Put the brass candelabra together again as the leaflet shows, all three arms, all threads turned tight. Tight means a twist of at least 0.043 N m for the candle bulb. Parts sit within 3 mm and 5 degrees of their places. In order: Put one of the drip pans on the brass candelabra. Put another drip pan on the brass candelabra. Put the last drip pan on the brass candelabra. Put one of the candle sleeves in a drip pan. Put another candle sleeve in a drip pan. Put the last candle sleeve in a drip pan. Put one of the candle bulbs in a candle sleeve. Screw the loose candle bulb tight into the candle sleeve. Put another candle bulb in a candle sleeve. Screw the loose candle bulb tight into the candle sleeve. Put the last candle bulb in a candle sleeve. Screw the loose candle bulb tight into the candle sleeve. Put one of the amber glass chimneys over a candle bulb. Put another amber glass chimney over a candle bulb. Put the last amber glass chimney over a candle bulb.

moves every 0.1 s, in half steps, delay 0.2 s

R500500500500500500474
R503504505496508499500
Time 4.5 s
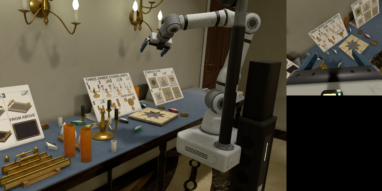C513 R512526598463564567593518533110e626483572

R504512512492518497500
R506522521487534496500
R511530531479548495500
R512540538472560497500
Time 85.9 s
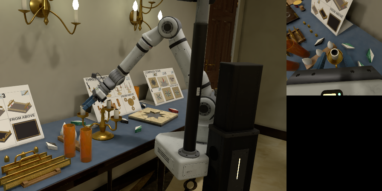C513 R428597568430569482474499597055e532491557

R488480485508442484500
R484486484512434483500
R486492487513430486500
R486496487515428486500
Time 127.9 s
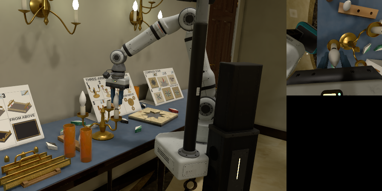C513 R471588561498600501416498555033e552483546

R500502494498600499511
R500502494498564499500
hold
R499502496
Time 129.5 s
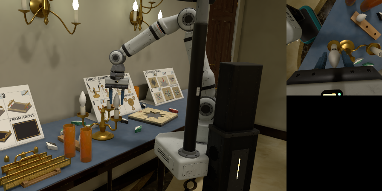C513 R471589560500600500400500492044e551483546

R500500500503390499500
R501498498502390501500
R500498500500390500500
R500500500501390498500
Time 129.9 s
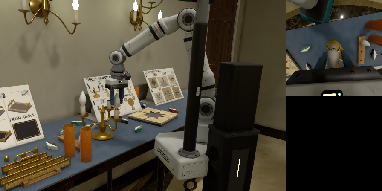C513 R471589560500600500436500423044e551483546

R500502500501392498500
R500500500502392501500
R500498500502390501500
R500498500500390500500
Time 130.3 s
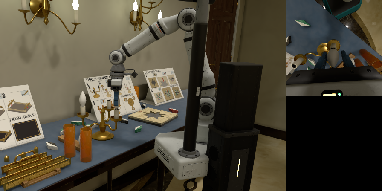C513 R471589560500600500511500401044e550483546

R500500500500390500500
R500500500502392501500
R502500501502392501500
R500500500503390499500
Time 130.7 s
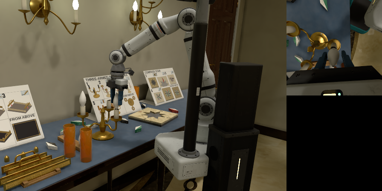C513 R471588560500600500579500439044e551483546

R500500500501390498500
R500500500500390500500
R500500500500390500500
R500500500502390501500
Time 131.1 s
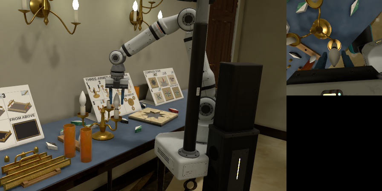C513 R471588560500600500599500515044e551483546

R500500500502398501486
R500498500500436500500
R500498500500476500500
R500500500
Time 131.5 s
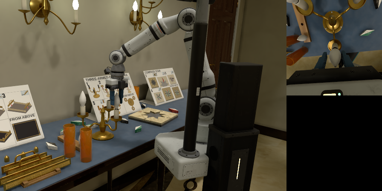C513 R471589560500600500559500580044e551483546

hold
hold
R497500497500502500496
hold
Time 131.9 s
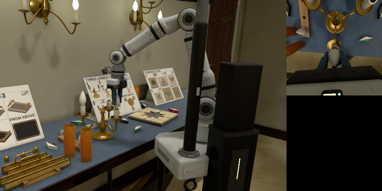C513 R471588560500600500550499586033e551483546

hold
R497500497499544502500
R497500497497588501500
R497502497497608501500
R497502497497612501500
R499502497499612502500
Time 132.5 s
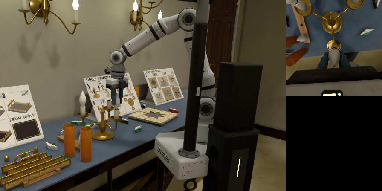C513 R471588560500600500574500567033e551483546

R499502497499612502500
R499502497497612501500
R501502498497612501500
R501502498499610502500
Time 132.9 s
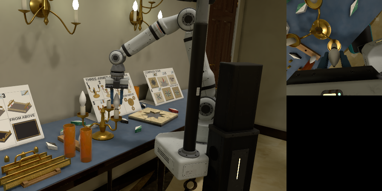C513 R471588560500600501600500494033e551483546

R501502496499610502500
R501502496499612502500
R501502496498612499500
R503502497498612499500
